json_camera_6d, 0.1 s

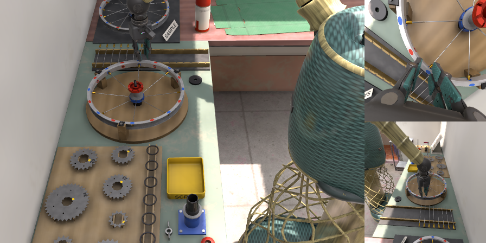R -165 -282 1669, 0 70 71, -91 29 -29, 26. Base. Camera 1130, 0 -70 -72
{"arm": {"position": [-0.165, -0.282, 1.669], "rotation": [0.413, 0.651, -0.637, -0.911, 0.293, -0.290], "gripper": 0.026}, "base": [0.000, 0.000, 0.000]}

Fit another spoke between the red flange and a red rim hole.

{"arm": {"position": [-0.161, -0.303, 1.706], "rotation": [0.248, 0.698, -0.672, -0.969, 0.177, -0.174], "gripper": 0.020}, "base": [0.000, 0.000, 0.000]}
